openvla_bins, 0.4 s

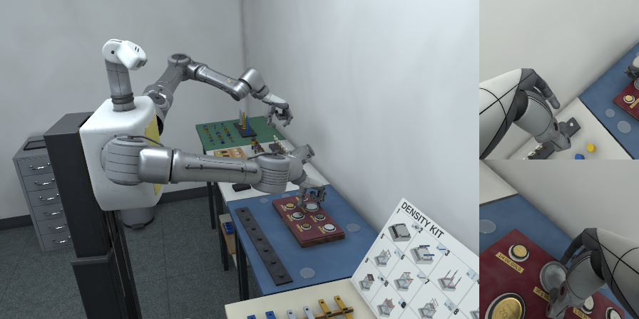R 282 179 1557, 7 92 40, 95 -19 26, 29, tips 15 19 122, 17 81 123, 7 48 68, -11 46 60. L 167 -140 1676, 7 91 40, -100 8 -2, 14, tips 16 -29 123, 18 -72 124, 7 -47 80, -11 -44 71. Base. Camera 851, -6 -91 -40

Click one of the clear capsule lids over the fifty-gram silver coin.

128 134 131 128 128 128 35 128 128 128 128 128 128 128 128 128 128 128 128 128 128 128 128 128 128 36 128 128 128 128 128 128 128 128 128 128 128 128 128 128 128
